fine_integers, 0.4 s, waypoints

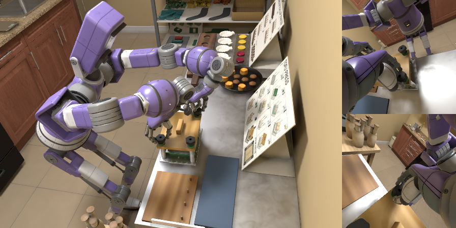R 427 -164 133, 0 0 -100, -90 -43 0, 34, tips 13 21 124, 23 69 125, 6 70 125, -11 43 56. L 537 15 132, 0 0 -100, 90 44 0, 35, tips 14 -21 124, 23 -70 125, 6 -70 124, -10 -43 56. Base. Camera 728 -914 936, -24 72 -65, 97 23 -10
42706,-16448,13255,26552,-16730,51,3350,1276,2116,12417,2347,6902,12512,552,7031,12544,-1074,4310,5605,53677,1467,13236,16662,26593,-46,3450,1444,-2079,12378,2333,-7037,12515,624,-7022,12444,-995,-4293,5555,0,0,0

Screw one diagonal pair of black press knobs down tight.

42639,-16413,13215,31158,-4150,57,4350,1442,1795,12417,2346,7570,12521,654,7615,12533,-960,4000,6399,53697,1601,13224,4178,31110,-42,4251,1438,-1725,12385,2330,-7576,12516,624,-7483,12443,-991,-3981,6286,4,9,2
